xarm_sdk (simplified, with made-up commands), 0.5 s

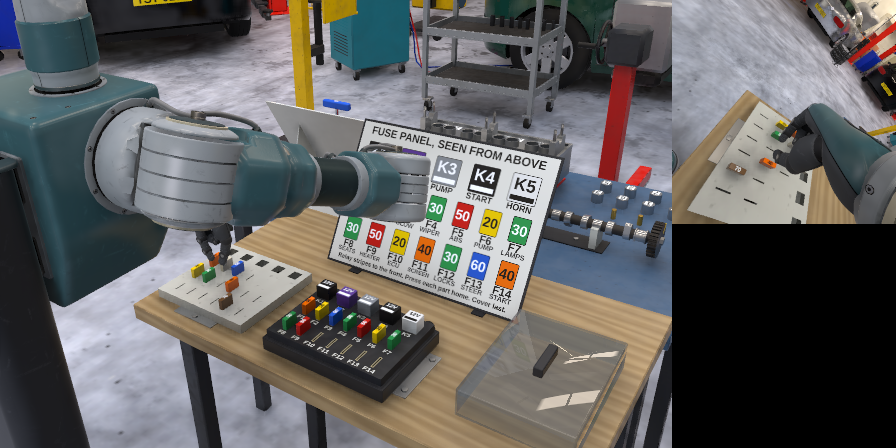R 408 201 948, -1 1 -100, 1 100 1, 5, tips 15 32 124, 16 61 126, 6 44 73, -10 40 66, -22 40 59. Base. Camera -364 -674 1610, 70 53 -47, 59 -81 -4
arm.set_servo_cartesian([407.5, 201.5, 947.9, 179.6, -0.5, 179.6])
arm.set_gripper_position(48)
arm.move_thumb(15.0, 32.3, 124.1)
arm.move_index(15.8, 61.5, 125.5)
arm.move_middle(6.4, 44.0, 72.8)
arm.move_ring(-9.8, 40.5, 65.7)
arm.move_little(-21.6, 39.5, 59.2)
base.move(0.0, 0.0, 0.0)

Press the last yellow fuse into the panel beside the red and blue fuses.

arm.set_servo_cartesian([421.7, 281.0, 907.8, 179.5, 0.0, 179.6])
arm.move_thumb(15.1, 32.1, 124.2)
arm.move_index(15.6, 62.0, 124.8)
arm.move_middle(6.4, 43.2, 74.3)
arm.move_ring(-9.8, 40.2, 65.6)
arm.move_little(-21.4, 39.6, 59.3)
base.move(0.0, -0.1, 0.0)
